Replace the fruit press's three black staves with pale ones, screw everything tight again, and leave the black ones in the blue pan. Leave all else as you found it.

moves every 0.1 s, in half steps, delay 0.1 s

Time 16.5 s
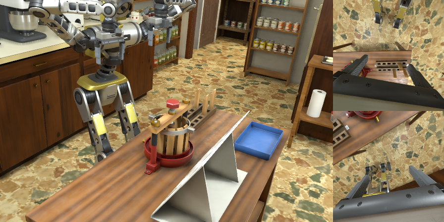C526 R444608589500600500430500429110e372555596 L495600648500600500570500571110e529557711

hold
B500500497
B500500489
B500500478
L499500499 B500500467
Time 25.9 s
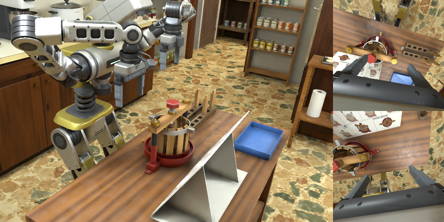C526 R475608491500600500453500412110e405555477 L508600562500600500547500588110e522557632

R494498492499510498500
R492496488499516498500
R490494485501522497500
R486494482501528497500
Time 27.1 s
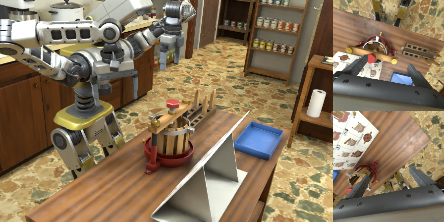C526 R465605479508600502408508462110e389560477 L508600562500600500547500588110e522557632

R468502474512564494500e459524503
R469504475515566494500
R471508479518568495500
R472510481522570495500
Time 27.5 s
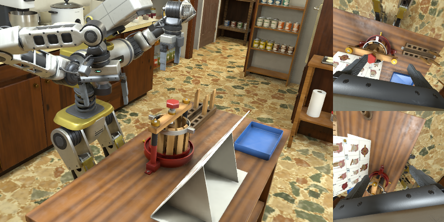C526 R458605473516598507402515517110e378568477 L508600562500600500547500588110e522557632

R477514485523570497500e468544494
R480518488527568500500e475548490
R485520492530568501500e479550490
R491522496530568502500e484550490
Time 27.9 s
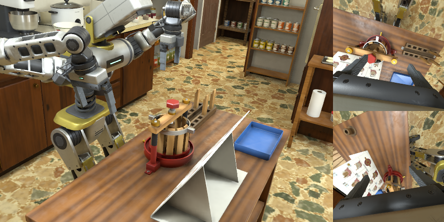C526 R453609470524596515424508565110e372579476 L508600562500600500547500588110e522557632

R496524500532566506500e492548488
R500524504533564508500e497552486
R506522508534562509500e503550485
R514522513534560514500e510550481
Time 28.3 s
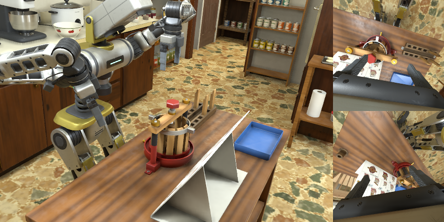C526 R452613470529593524459490590110e371587474 L508600562500600500547500588110e522557632

R518522518533556517500e519546479
R524518519532554519500e523540479
R525516523532552522500e527532479
R528512524528550524500e531528477
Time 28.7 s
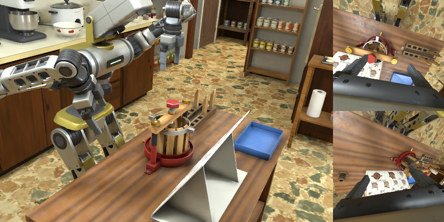C526 R457618474531588535507461592110e376598469 L508600562500600500547500588110e522557632

R530510527524548526500
R530506527523548527500
R528504528520546530500e540510482 Le500500500
R528502528516546530500e542502485
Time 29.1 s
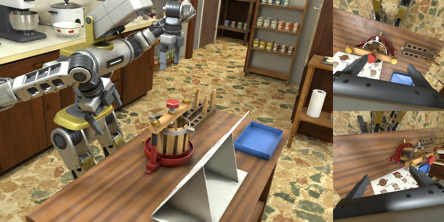C526 R462620479528587540541451577110e382602465 L508600562500600500547500588110e522557632

R530498532513548534500e547492482 Le500500500
R528498528510546533500e547488487
R524496524505544531500e540484491
R520494521502544530500e538480491
